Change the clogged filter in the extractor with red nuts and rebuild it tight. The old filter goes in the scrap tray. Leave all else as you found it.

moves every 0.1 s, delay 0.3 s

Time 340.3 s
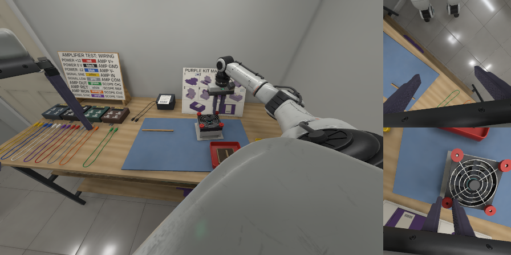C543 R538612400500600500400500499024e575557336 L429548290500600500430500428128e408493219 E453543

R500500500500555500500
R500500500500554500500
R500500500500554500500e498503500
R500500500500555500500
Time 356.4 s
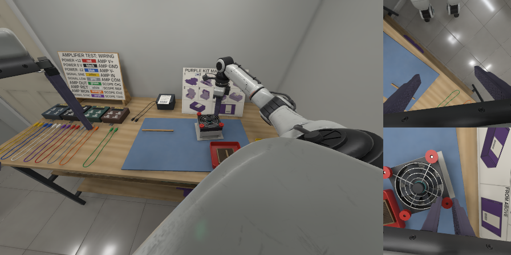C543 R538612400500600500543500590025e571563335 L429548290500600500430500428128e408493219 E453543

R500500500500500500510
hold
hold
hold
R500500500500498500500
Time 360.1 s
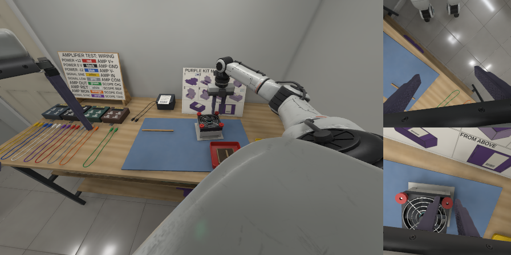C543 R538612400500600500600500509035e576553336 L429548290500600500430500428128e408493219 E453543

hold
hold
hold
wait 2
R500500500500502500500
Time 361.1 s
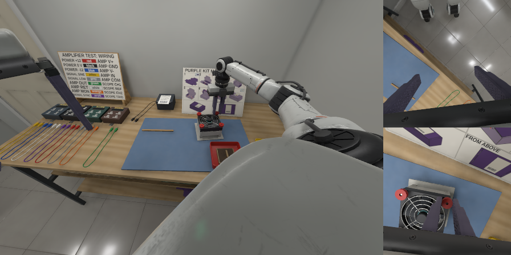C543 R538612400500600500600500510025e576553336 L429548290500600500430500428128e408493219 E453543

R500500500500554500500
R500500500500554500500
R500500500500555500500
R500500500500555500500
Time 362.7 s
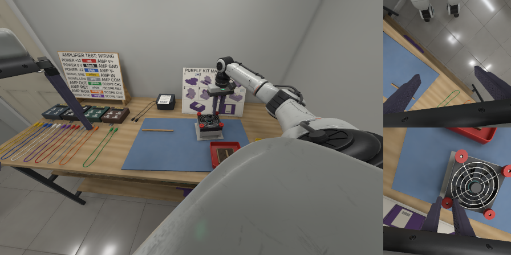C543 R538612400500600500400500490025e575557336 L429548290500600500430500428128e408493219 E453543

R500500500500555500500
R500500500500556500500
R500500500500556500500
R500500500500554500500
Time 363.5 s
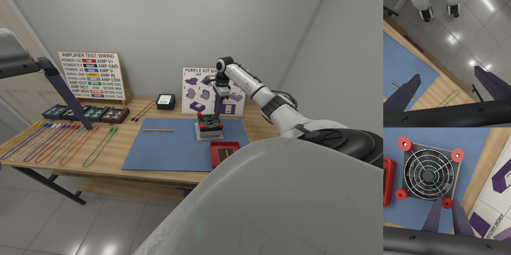C543 R538612400500600500503500600024e572562335 L429548290500600500430500428128e408493219 E453543

hold
hold
hold
hold
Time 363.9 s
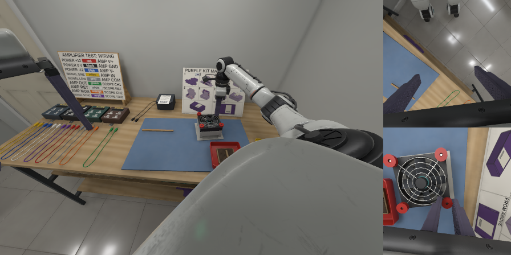C543 R538612400500600500519500598025e572562335 L429548290500600500430500428128e408493219 E453543

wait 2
R501501500500512500500
R501501500500523500500
R500501500500527500500
R500500500500525500500
R500500501500515500500
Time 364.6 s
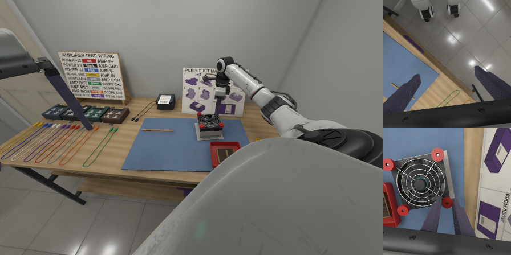C543 R538612400500600500530500595025e572562335 L429548290500600500430500428128e408493219 E453543

hold
hold
hold
R500500501500500500520
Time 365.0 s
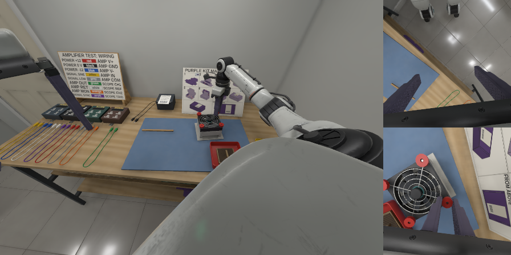C543 R538612400500600500555500583024e571563335 L429548290500600500430500428128e408493219 E453543

hold
hold
hold
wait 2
R500493500500498500540
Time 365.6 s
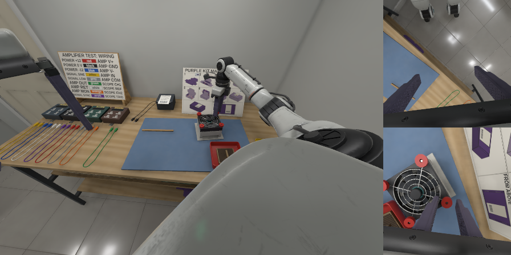C543 R538612400500600500556500583044e571563335 L429548290500600500430500428128e408493219 E453543

R500481500500494500540
R504469499500491500540
R511459499500490500540
R522459500500490500540e515473502
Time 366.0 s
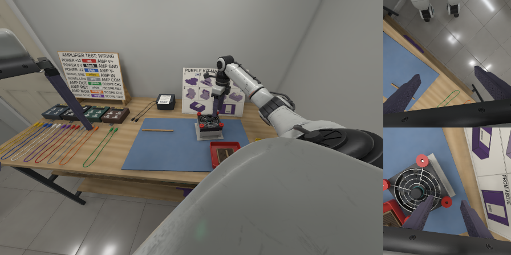C543 R538610400500600500553500585076e571563335 L429548290500600500430500428128e408493219 E453543

R536469500500490500540e528468496
R544480500500490500530e531474490
R542487500500490500500
R536492499500490500500
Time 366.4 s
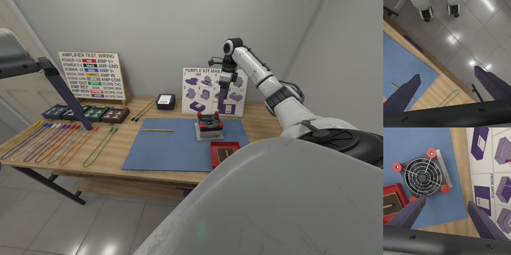C543 R545594400500600500540500592110e574555337 L429548290500600500430500428128e408493219 E453543

R529494500500491500500
R520495500500493500500
hold
hold
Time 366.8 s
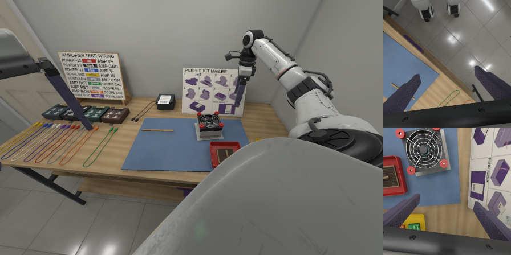C543 R563588399500600500525500597128e585546332 L429548290500600500430500428128e408493219 E453543

hold
hold
hold
R500501500
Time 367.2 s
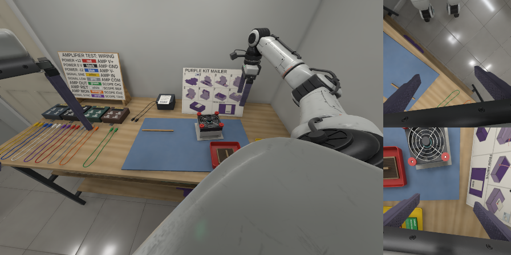C543 R566587399500600500521500598128e588544331 L429548290500600500430500428128e408493219 E453543

hold
hold
hold
hold
hold
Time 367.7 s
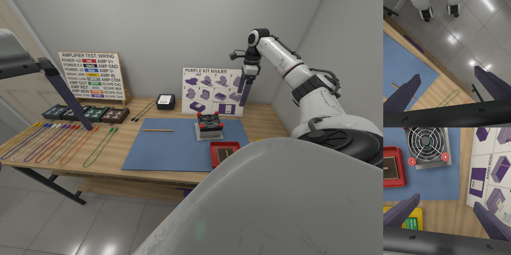C543 R566588399500600500521500598128e588544331 L429548290500600500430500428128e408493219 E453543

hold
hold
hold
hold
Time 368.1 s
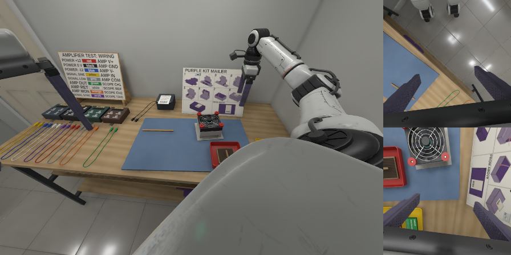C543 R566588399500600500521500598128e588544331 L429548290500600500430500428128e408493219 E453543

hold
hold
hold
hold
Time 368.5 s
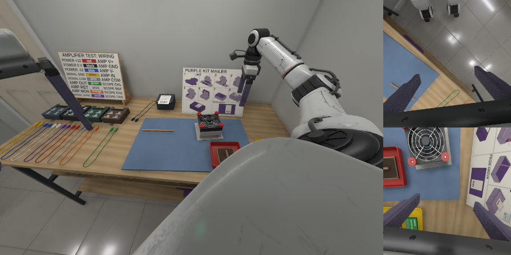C543 R566588399500600500521500598128e588544331 L429548290500600500430500428128e408493219 E453543

done
